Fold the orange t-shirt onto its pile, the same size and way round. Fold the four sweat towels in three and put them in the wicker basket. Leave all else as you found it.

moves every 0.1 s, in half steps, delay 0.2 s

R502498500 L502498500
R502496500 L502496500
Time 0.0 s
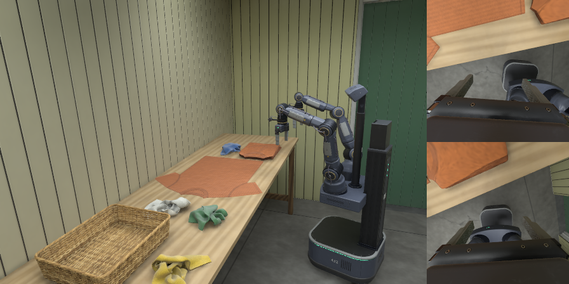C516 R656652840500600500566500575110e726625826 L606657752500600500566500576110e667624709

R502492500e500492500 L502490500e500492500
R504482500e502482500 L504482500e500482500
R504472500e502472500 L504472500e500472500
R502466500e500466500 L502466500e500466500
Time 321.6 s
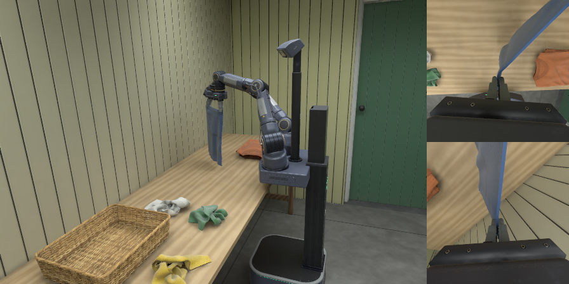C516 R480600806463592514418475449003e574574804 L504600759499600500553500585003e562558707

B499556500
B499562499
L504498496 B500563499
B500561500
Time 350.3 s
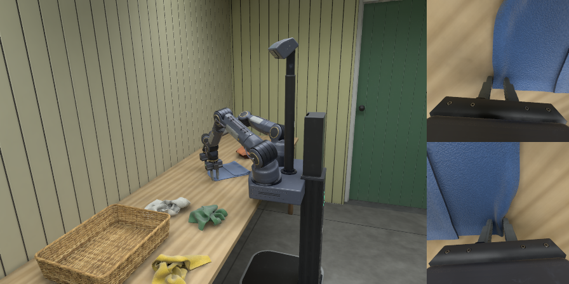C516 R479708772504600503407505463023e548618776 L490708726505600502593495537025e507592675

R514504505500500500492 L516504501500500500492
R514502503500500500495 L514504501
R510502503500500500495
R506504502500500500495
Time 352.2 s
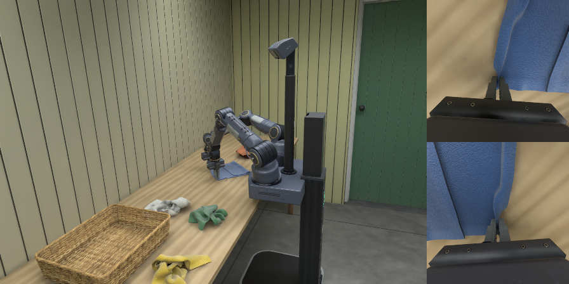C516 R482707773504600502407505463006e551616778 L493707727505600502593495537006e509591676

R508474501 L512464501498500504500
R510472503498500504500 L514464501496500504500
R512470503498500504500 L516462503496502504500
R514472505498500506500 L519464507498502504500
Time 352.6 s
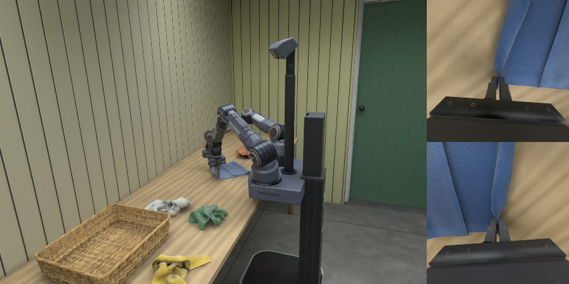C516 R483703774502600501407502463006e554613779 L495701727502600501593498537006e512587675

R516476503498500506500 L523468506498500504500
R516478505498500506500 L525470506498500506500
R519478507498502504500 L527470506496500506500
R523478506496500504500 L529470508496500506500
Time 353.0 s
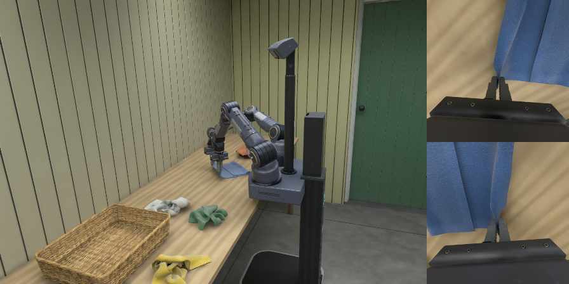C516 R486698775498600499407498463006e559609781 L498694729499600499593502537006e517582675

R523478508496500506500 L531472510498500506500
R525480508498500506500e539492511 L535472511498500506500
R527482508498500506500 L539474511496500506500
R529484508498500506500 L539478511496500506500
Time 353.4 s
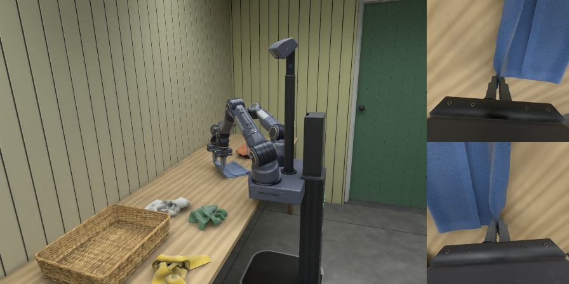C516 R491693777494600497407493463006e566606782 L505688732494600497593506536006e524578676

R529484510498500506500 L539480511498500506500
R527486508498500506500 L539484511498500506500
R527490508496500506500 L539488511496500506500
R527494508497500508500 L539494511497500508500
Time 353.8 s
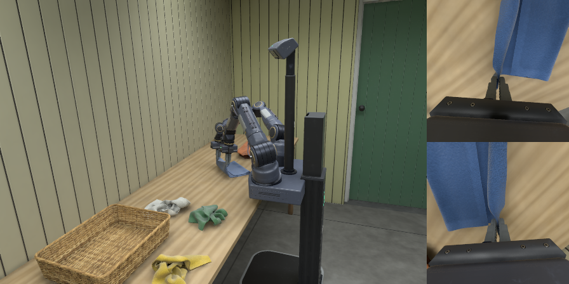C516 R496690779490599496408489463006e574603784 L512684735490599496592511537006e532576677

R527498510497500508500 L537500513497500508500
R525500508497500508500 L537506511497500508500
R525506508497500510500 L537510511497500510500
R525508508497500510500 L539514511497500510500
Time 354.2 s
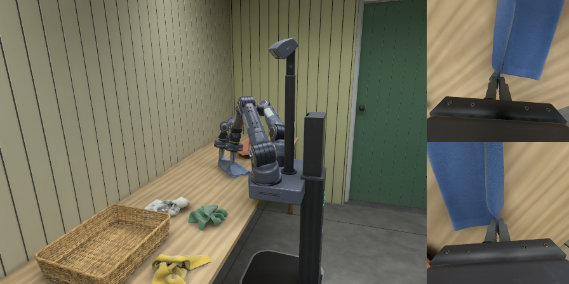C516 R502689781485599494408484464006e582601785 L520683738484598493592517536006e540577680

R527510508497500510500 L539518511495500510500
R523512508497500510500 L535520509495500510500
R523514508497500510500 L533522508497500510500
R521516507497500510500 L531522508497500510500
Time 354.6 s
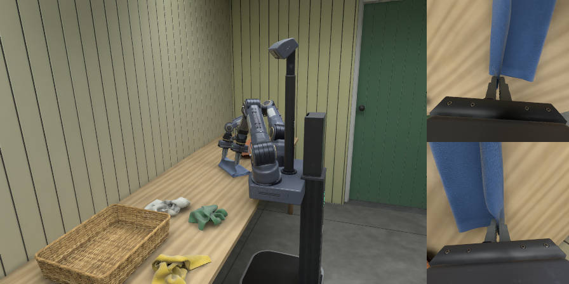C516 R507692783478597491410476464006e590602786 L528687740477597490590525535006e548581684

R521516507497500510500 L529524508497500508500
R518516505497500508500 L525526506498500506500
R516514505499500508500 L520526505498500504500
R514514505498500506500 L520526503498500504500
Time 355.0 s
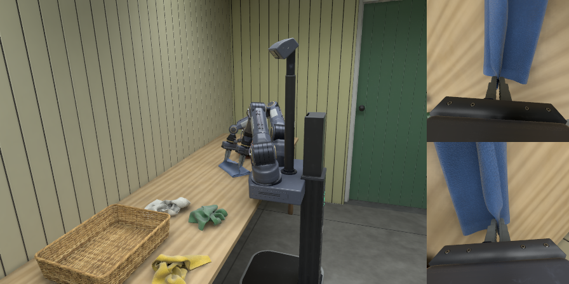C516 R511695785472595488412469465006e598605787 L534692743471595488588532535006e556587688

R512514503498500506500 L518524503498502504500
R510514503 L514522501498500504500
R508514501498500504500 L512520501
R508510501 L510516499500500502500
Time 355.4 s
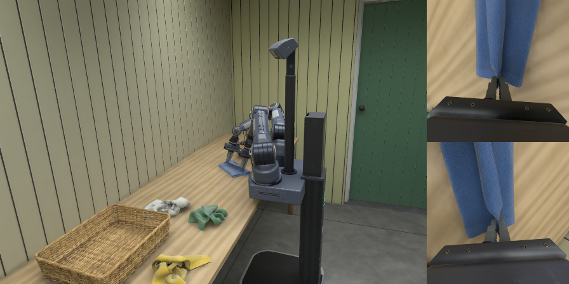C516 R514699786468594487413465465006e602608787 L537697744467594487587535534006e560592690

R506508502500500504500e514520503 L508516499
R504506500e512514501 L506510500500500502500
R504504500500502502500 L504508498498500502500
hold
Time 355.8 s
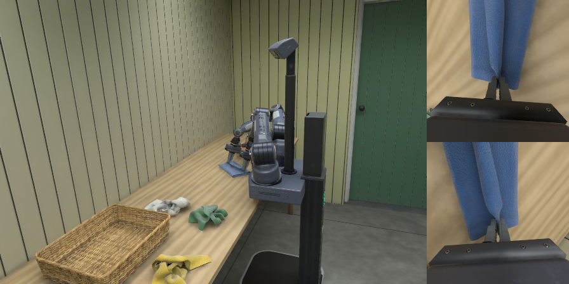C516 R515701787466593486414463465006e605610788 L539701745466593486587537534006e562596692

L502500496
R500498498
hold
R500498498500500500509
L502498498
R502498500500500500510 L504498498502500498507
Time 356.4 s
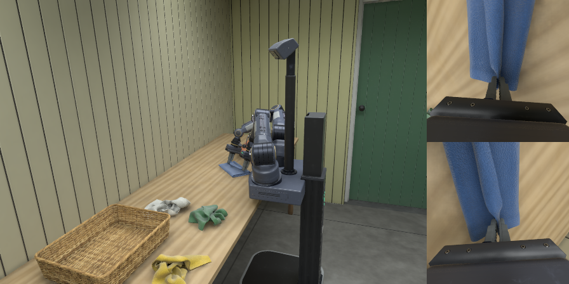C516 R516702787465593486414463466006e606611788 L539702745465592486586538534006e563598692

R506496502502500500508 L506498500
R508496501502500498516 L508496499502500496516
R508496499 L508496499502500496500
R508498499500498498515 L508496499502500496522
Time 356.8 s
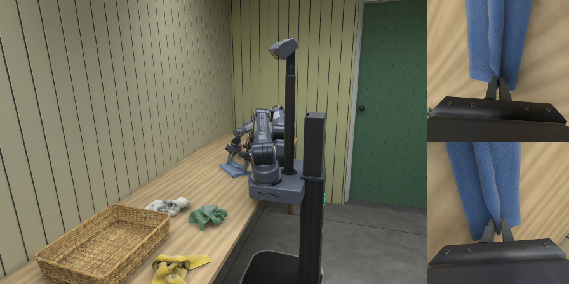C516 R517701788466593487414463466016e606611788 L540702745466593486587537534006e563598692

R508496499502498498500 L508498501502498498500
R510496501502500498517 L510496503502498498500
R525496506504500494500 L518494505504500494500
R539494513503500492500 L529492508505500492503
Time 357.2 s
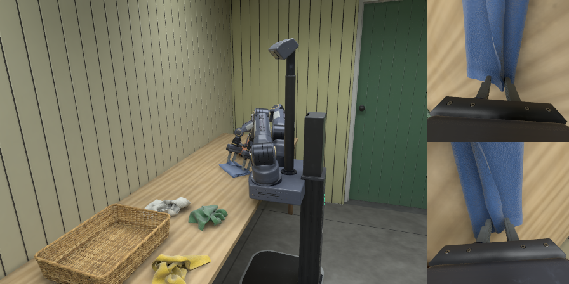C516 R518701788467594487413465465031e606610787 L542701746468594487587535535030e562597692

R543490515503500492500 L531490510505500490500
R539490513503500490504 L527488508505500488503
R529488508505500490500 L514484505505500488500
R516484505505500490504 L506480500505500488504
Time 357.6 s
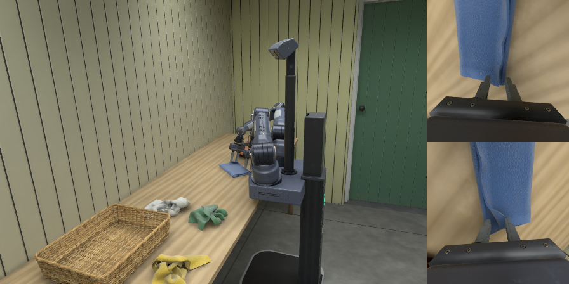C516 R525700791472595489411470464035e609607786 L547700748474596490589528536036e562596691

R506478500505500488500 L498476494505500488500
R498472496505500488503 L489470493505500488503
R489468493505500488500 L483470491505500490500
R485468491505500488503 L481472489505500490500
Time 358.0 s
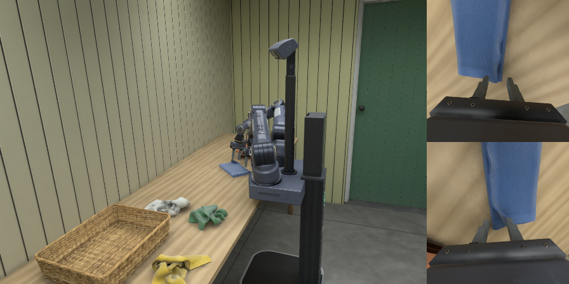C516 R528697792480598492409479464042e608602785 L548696748483598493591518537043e557591690

R485476491505500488500 L481482489503500490500
R485486491505500490500 L479492490503500490504
R483494493505500490500 L479498492505500490500
R479496492503500492503 L479498490503500490500
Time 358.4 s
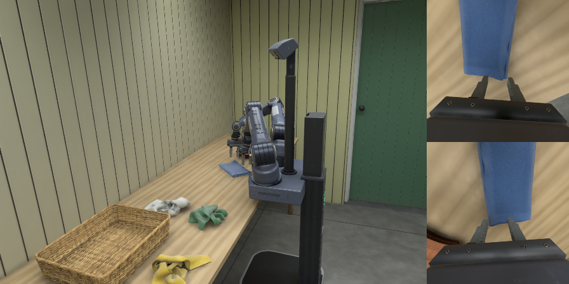C516 R525692791489599496408488463045e601597784 L544691746490599496592510537047e550585686

R477498490503500492500e464510507 L475498490503500492500
R475500490503500492500e464514507 L475498488503500492500
R473500488503500490500 L471500488503500492500
R471498486505500490500 L469500488503500492504
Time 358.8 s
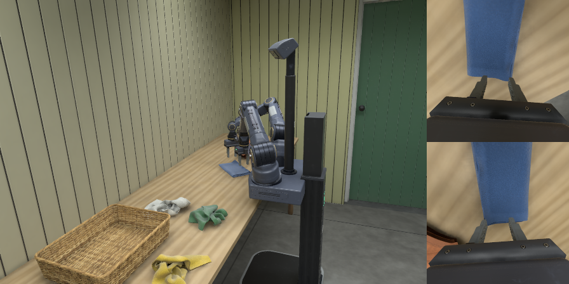C516 R521691789496600498407495463048e594597784 L538691745497600499593503537047e543583685

R467498486505500492500 L469498488503500492500
R465498487503500492504 L467498488505500492505
R463500487503500492500 L465502487505500492500
R463500487503500492505 L465502487503500492506
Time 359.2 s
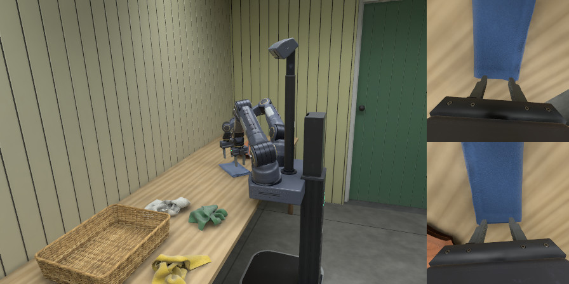C516 R514691787502600501407503463048e585598784 L532691743504600501593496537047e535582682

R463500487503500492500 L465500489503500492500
R465500487503500492500 L467500488503500492500
R469500488504500494500 L471500488502500494500
R475500490504500496500 L477500490502500496500
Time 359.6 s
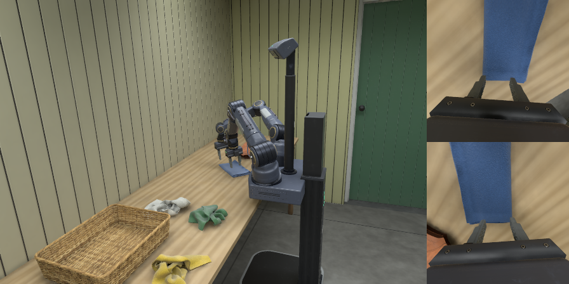C516 R506692785509600503408509463053e574601783 L524692741510599504592489537053e526582680

R481498493 L483500493502500496500
R488498495502500498500 L488500495
R494498494
hold
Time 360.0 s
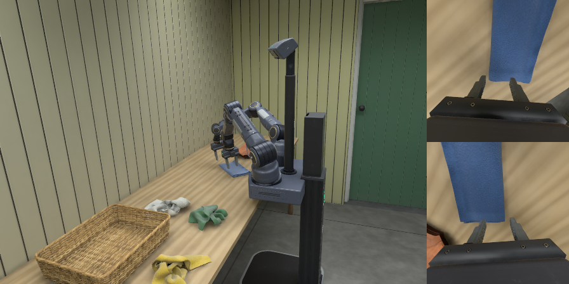C516 R501692784512599505408513463053e567603782 L520692739513599505592486537053e521583677

hold
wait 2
R504520496 L500520496
R508542493e495532508 L498542498
R509554491500502498500 L496554498
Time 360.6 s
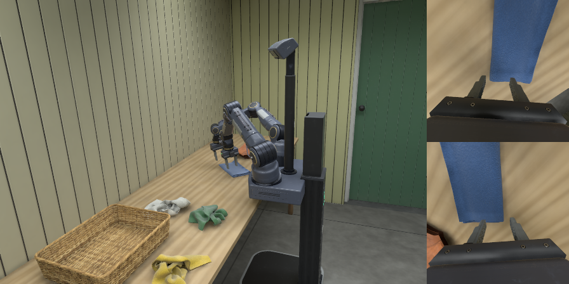C516 R501692783512599505408513463053e566603782 L519692739513599505592486537053e520583677

R507550491 L496548500
R503530492 L500530498
hold
hold
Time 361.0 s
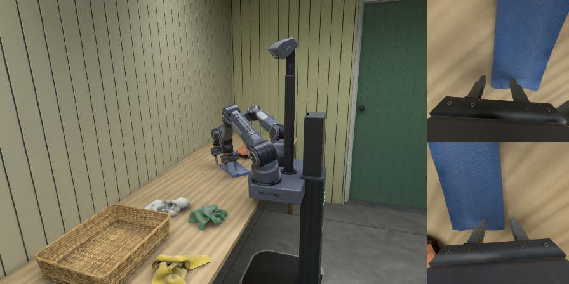C516 R502702782513599505408514464053e565609783 L519702740513599505592486537053e518589681

hold
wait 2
R502500498 L500500498
R502502498 L502502498
R502504498 L502506498
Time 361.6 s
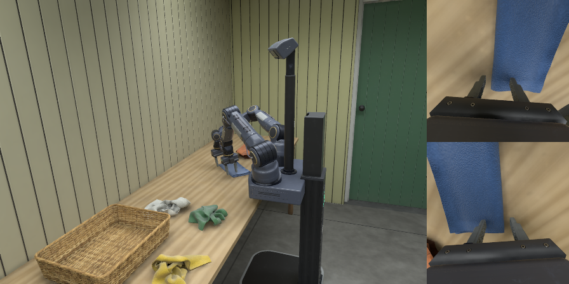C516 R502703782513599505408514464053e564609783 L519703740513599505592486537053e518590681

R502504498 L502506498
R502506498 L502504498
R502506498 L502504498
R502504498 L502504498
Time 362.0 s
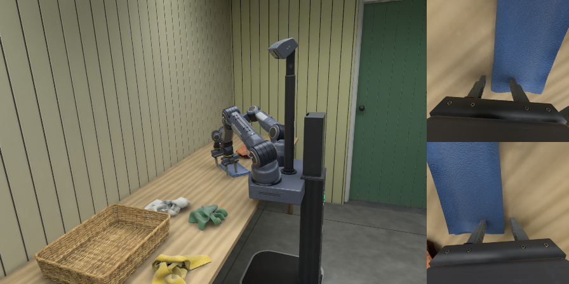C516 R502705782513599505408514464053e564610783 L519705740513599505592486537053e518591681

R502504500 L502504498
R502504500 L502504498
R502504498 L502506498
R502504498 L502506498
